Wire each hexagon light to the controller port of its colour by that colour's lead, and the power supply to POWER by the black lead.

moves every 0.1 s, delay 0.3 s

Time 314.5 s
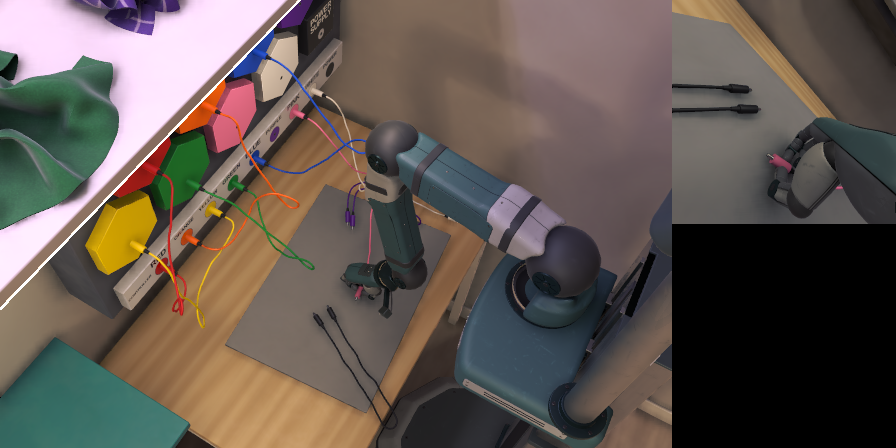C556 R519873449504600507415500553001t518535605i519558607m507544571e527734446

R500500500499501500500t500506498i501493497m500500497
R500500500496507503500t500505498i501494497m500500497
R501500501493514506500t500503499i501495498m500500497
R501500501489522511500i501496498m500501498
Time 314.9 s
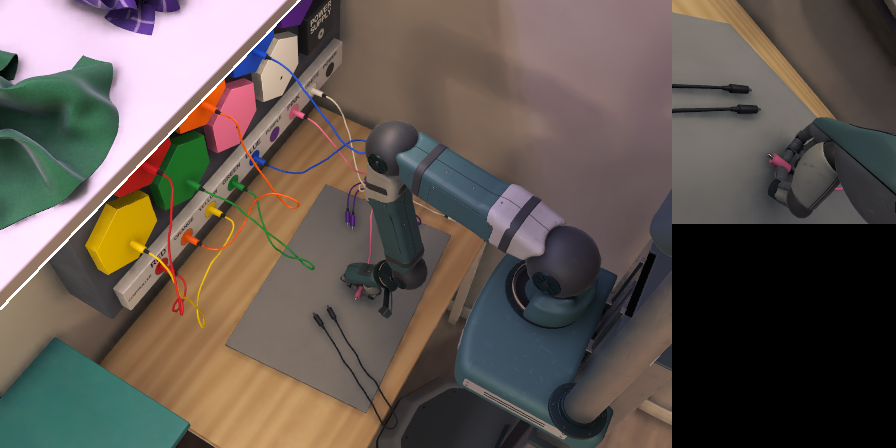C556 R519873449504600508415500553001t518535606i519558608m507544567e527734446

R501501500486528515500t500502499i500497498
R501501500486530518500
R502501500487530520500m500500501
R502501499488528523500t500502499m500499502
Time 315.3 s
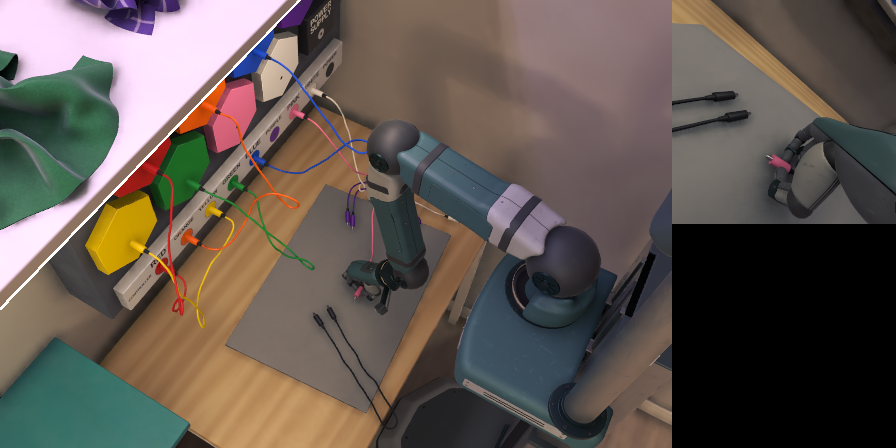C556 R519873449496600497427499568002t518534606i519557608m507544563e528735447

R501501499490525525500i500498499m500499503
R501501500494519521500
R501501500496513516500m500500502
R501501500498507509500
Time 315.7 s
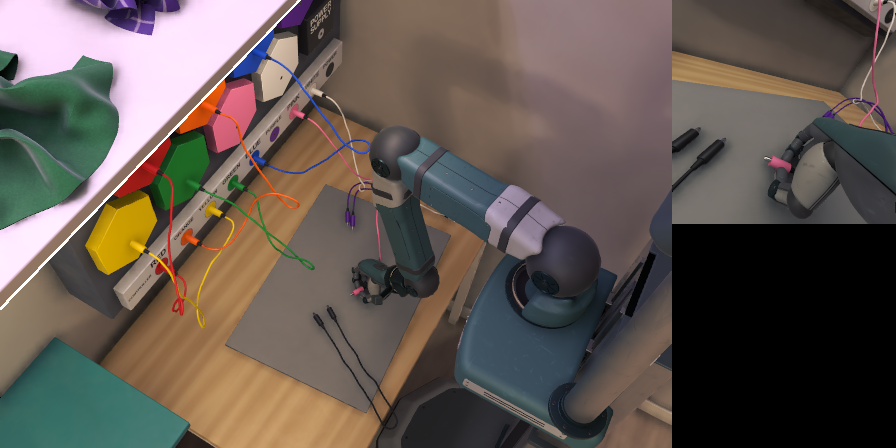C556 R518873448463592486463499593002t518534606i518558607m507545564e530742449

hold
Rm500500501
Rt500501499
hold
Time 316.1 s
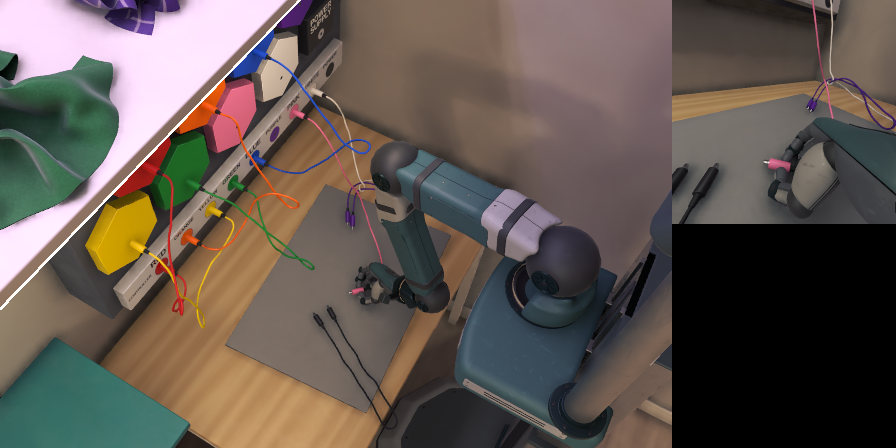C556 R518872448439579490483500599002t518534606i518558607m507544567e531752449

Ri500498500
hold
hold
R499494500499500499500t500503499i501496498m500500501
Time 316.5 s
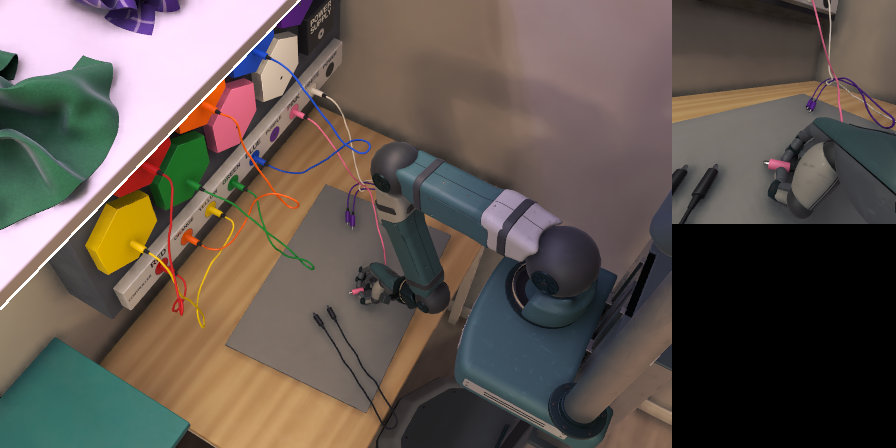C556 R518872448439579490484500599002t518534606i518558607m507544567e531752449

R499487500498500497500t501509496i502491495
R500475500497500497500t501516491i503485490m500500499
R500464500497500497500t502519489i503483489m500500497
R499456500496501497500t502520489i503482489
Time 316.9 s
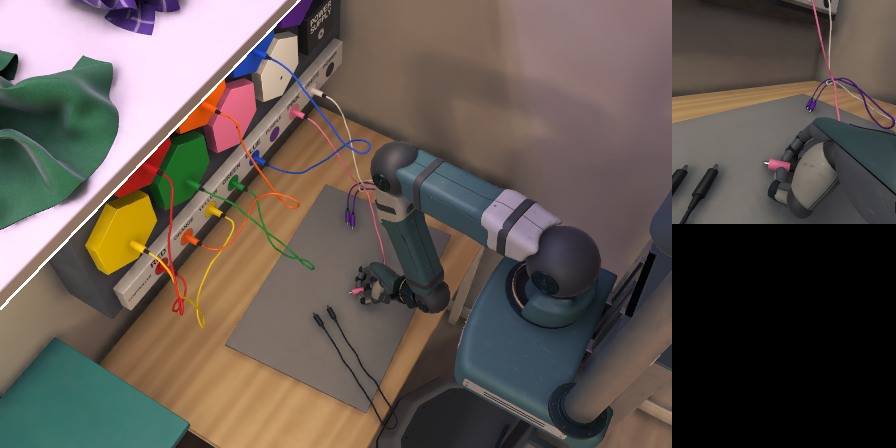C556 R518872448439579490484500599002t518534606i518558608m507544567e531750449

R498451500493503498500m500500497
R496447500489507499500t502519488i503482488m500501498
R494445499486510499500m500501498
R493444499484511499500
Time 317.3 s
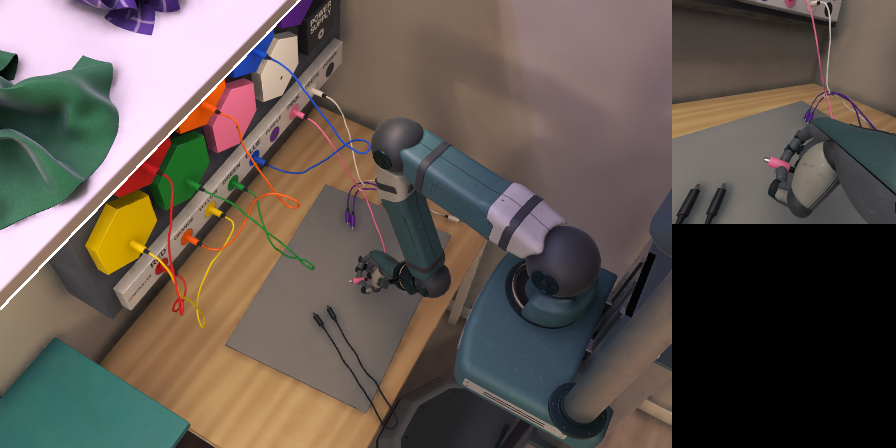C556 R518857448443581486484506599000t518535606i519557608m507544566e530733449

R493444499484512499500
R494444500485513499500
R494444500486513499500
R493443499486514498500
